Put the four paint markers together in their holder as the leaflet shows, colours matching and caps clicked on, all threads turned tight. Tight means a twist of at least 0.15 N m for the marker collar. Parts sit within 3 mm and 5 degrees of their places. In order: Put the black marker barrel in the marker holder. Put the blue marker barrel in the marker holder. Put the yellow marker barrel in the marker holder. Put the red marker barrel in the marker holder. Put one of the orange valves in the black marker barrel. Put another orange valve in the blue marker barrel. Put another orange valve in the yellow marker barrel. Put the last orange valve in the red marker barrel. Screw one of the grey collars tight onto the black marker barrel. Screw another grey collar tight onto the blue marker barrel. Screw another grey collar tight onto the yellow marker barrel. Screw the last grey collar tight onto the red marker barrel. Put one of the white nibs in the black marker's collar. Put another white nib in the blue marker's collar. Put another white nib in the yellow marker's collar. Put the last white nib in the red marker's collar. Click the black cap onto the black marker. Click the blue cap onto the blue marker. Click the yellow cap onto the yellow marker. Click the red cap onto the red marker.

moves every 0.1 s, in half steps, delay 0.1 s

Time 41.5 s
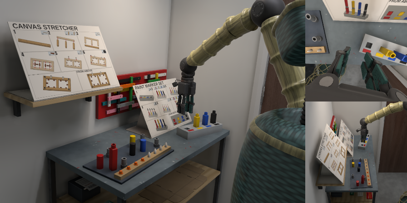C515 R543603597500600501581499559042e599483510

R428496413
R428496413
R428496413500498500500
R428496413
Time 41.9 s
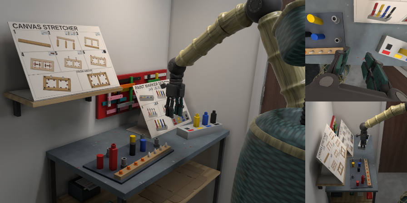C515 R527602578500600501580499560045e590480499

R428494413
R428494413
R428496415
R426496414498498501500
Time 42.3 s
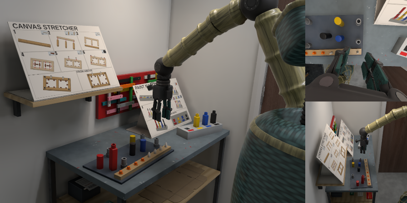C515 R509601557501600501580499560044e579479484

R426496414
R428496413e478504468
R428496415e488504486
R428496415498498501500e494504500
